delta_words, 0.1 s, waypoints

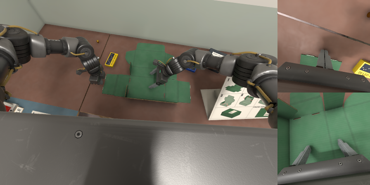R 82 725 414, -56 83 6, 10 0 99, 90. L -237 731 400, -1 100 1, 12 -1 99, 0. Base. Camera 743, 0 91 41, 100 0 0

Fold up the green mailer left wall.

R left 1 down 14 tipaway 0 L right 18 down 8 tipright 1 open 5 B500500500
